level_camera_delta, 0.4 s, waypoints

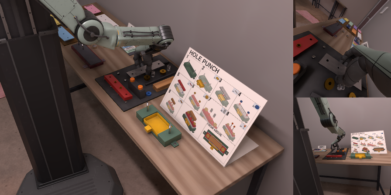R -16 900 1260, 0 100 0, -55 0 84, 43, tips 20 25 149, 31 87 150, 8 87 149, -14 48 73. Base. Camera 921, 0 65 76, 100 0 0

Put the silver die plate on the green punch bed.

R499491500500500500486t504541486i498479494m499480493r500501496 B500500500
